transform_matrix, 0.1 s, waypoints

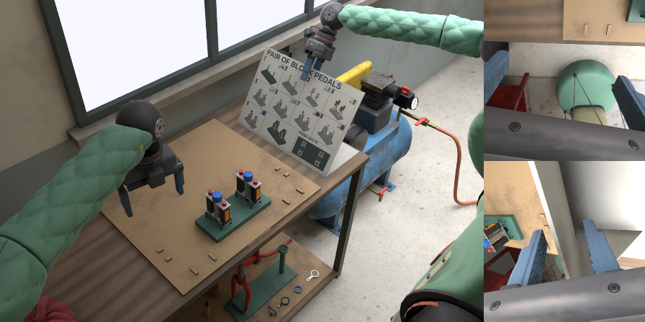R 826 -581 234, 4 49 -87, -7 -87 -49, 40. L 697 171 325, 2 -1 -100, -26 -97 0, 110. Camera 86 550 1050, 51 -55 -66, -74 -67 -1
right matrix: 0.997 -0.067 0.038 0.826 -0.076 -0.868 0.490 -0.581 0.000 -0.492 -0.871 0.234; gripper: 0.040
left matrix: 0.965 -0.260 0.015 0.697 -0.260 -0.966 -0.005 0.171 0.016 0.001 -1.000 0.325; gripper: 0.110

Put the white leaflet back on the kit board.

right matrix: 0.997 -0.066 0.040 0.826 -0.077 -0.864 0.498 -0.577 0.002 -0.499 -0.866 0.229
left matrix: 0.965 -0.260 0.013 0.696 -0.260 -0.966 -0.002 0.171 0.013 -0.002 -1.000 0.326
